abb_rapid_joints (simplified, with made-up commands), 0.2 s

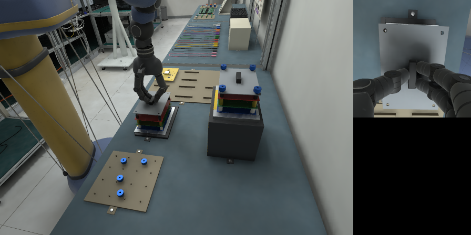R joints 89 60 -122 126 -63 -18 -10, 506 -354 119, -2 0 -100, -95 32 2, 9, tips 0 -16 176, 15 15 178, -15 16 178. Torso joints 897. Base. Camera 570 -1029 538, 3 78 -62, 99 -10 -7
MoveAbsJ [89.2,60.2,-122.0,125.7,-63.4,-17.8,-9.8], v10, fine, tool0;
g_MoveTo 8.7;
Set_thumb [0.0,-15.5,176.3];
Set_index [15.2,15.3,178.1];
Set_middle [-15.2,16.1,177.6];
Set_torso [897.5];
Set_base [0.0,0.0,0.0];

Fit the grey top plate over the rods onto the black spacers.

MoveAbsJ [88.6,60.1,-122.1,125.3,-62.9,-18.1,-10.2], v30, fine, tool0;
g_MoveTo 0.0;
Set_thumb [0.0,-2.4,171.1];
Set_index [15.2,3.3,173.9];
Set_middle [-15.2,5.9,174.0];
